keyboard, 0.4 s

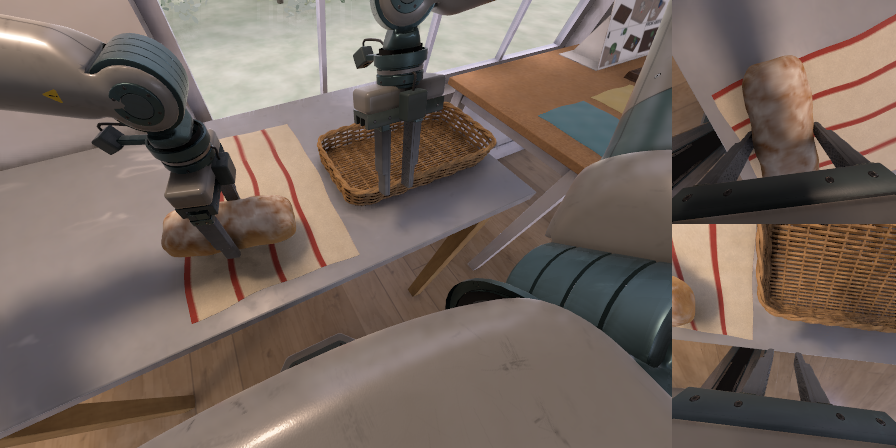R 112 326 310, 13 95 -29, 92 -1 40, 38. L -195 381 251, -1 100 0, -18 0 98, 105. Base. Camera 453, 0 83 56, 100 0 0

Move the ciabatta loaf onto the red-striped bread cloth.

R> a4 f10 s8 k1 L> d32 f41 s9 q7 x7
